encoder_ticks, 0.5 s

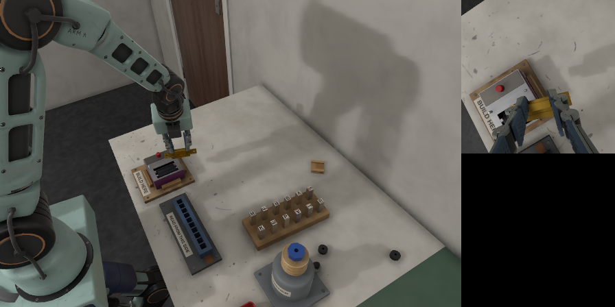R joints -8 20 26 126 12 25 -57, 366 279 128, 3 31 -95, 98 -20 -3, 33. Torso joints 312. Base. Camera 275 -428 779, 23 66 -71, 92 -39 -6
1963,2279,2346,3477,2187,2338,1398,33,312,0,0,2048

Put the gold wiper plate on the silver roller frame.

2034,2301,2480,3537,2225,2283,1216,0,312,0,0,2048
